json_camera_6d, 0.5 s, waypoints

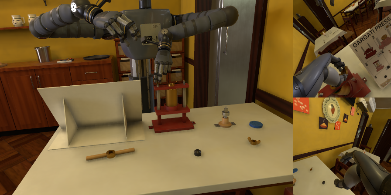R -53 -198 677, 63 73 26, 46 -8 -88, 59, tips 15 10 124, 24 84 125, 6 84 125, -10 40 66, -22 39 60. L 52 -83 910, -8 96 27, 7 -27 96, 11, tips 15 -33 123, 24 -60 125, 6 -59 125, -10 -43 55, -22 -42 51. Camera 465, -6 -94 -33
{"right": {"position": [-0.053, -0.198, 0.677], "rotation": [0.623, -0.678, 0.391, 0.464, -0.082, -0.882], "gripper": 0.059, "thumb": [0.015, 0.010, 0.124], "index": [0.024, 0.084, 0.125], "middle": [0.006, 0.084, 0.125], "ring": [-0.010, 0.040, 0.066], "little": [-0.022, 0.039, 0.060]}, "left": {"position": [0.052, -0.083, 0.910], "rotation": [-0.994, -0.097, 0.047, 0.072, -0.269, 0.961], "gripper": 0.011, "thumb": [0.015, -0.033, 0.123], "index": [0.024, -0.060, 0.125], "middle": [0.006, -0.059, 0.125], "ring": [-0.010, -0.043, 0.055], "little": [-0.022, -0.042, 0.051]}}

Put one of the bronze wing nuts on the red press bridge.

{"right": {"position": [-0.053, -0.198, 0.677], "rotation": [0.625, -0.677, 0.389, 0.466, -0.077, -0.881], "gripper": 0.059, "thumb": [0.015, 0.008, 0.124], "index": [0.024, 0.084, 0.125], "middle": [0.006, 0.085, 0.125], "ring": [-0.010, 0.041, 0.066], "little": [-0.021, 0.039, 0.059]}, "left": {"position": [0.053, -0.071, 0.914], "rotation": [-0.994, -0.097, 0.046, 0.071, -0.270, 0.960], "gripper": 0.000, "thumb": [0.018, -0.058, 0.113], "index": [0.020, -0.043, 0.118], "middle": [0.005, -0.047, 0.119], "ring": [-0.010, -0.043, 0.055], "little": [-0.022, -0.042, 0.051]}}
